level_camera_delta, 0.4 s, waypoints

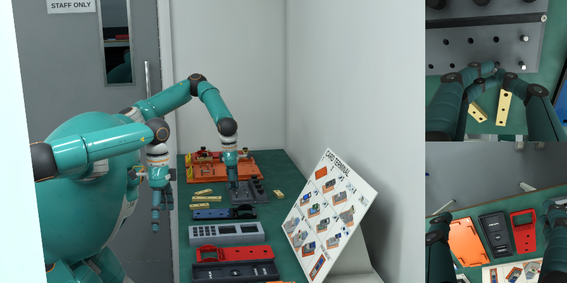R -157 549 1334, 0 100 1, 12 -1 99, 126, tips 0 -75 146, 12 74 147, -12 74 147. L 55 672 1899, 7 100 5, -3 5 -100, 0, tips 0 6 145, 12 -11 147, -12 -4 144. Base. Camera 720, -1 25 97, 100 4 0

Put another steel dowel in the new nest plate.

R500500500 L509463536501496499500t500493497i500509497m500501499 B500500500
